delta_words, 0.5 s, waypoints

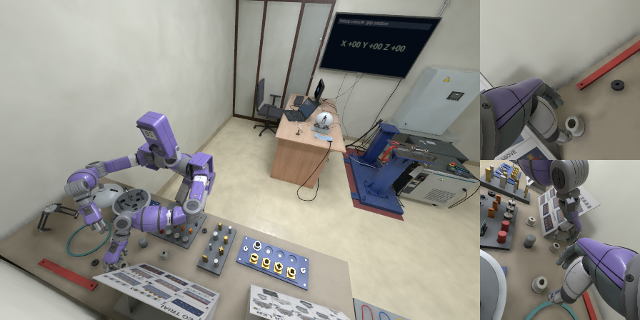R -653 852 474, 0 100 0, 62 0 -78, 54, tips 14 12 124, 24 81 125, 6 81 125, -10 40 66. L -519 911 329, 0 100 0, 32 0 95, 53, tips 15 -12 124, 24 -81 125, 6 -81 126, -10 -40 66. Base. Camera 1000, 3 63 78, 100 -6 0

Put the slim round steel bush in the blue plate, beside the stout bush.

R right 15 down 64 near 13 ccw 12t500501500i500499500m500499500r500500500 L down 5t500498500i500501500m500501500r500500500
